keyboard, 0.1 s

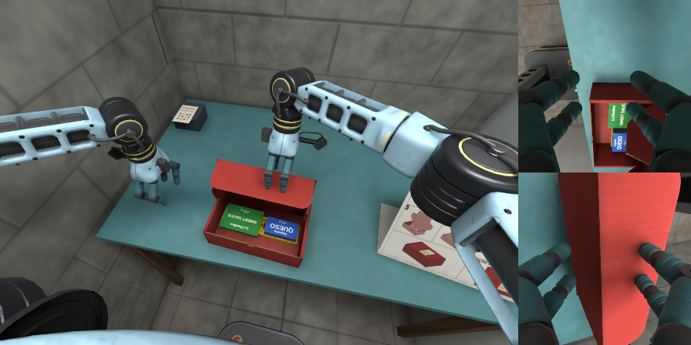R 51 462 351, -6 97 -24, -26 -25 -93, 64, tips 19 -40 131, 19 41 131, -19 41 131, -19 -40 131. L -245 491 329, 0 100 0, 27 0 96, 48, tips 19 32 131, 19 -32 131, -19 -33 131, -19 32 131. Base. Head 13 52. Camera 1512, 0 79 61, 100 0 0

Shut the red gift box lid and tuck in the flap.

R> a1 f5 s5 x1
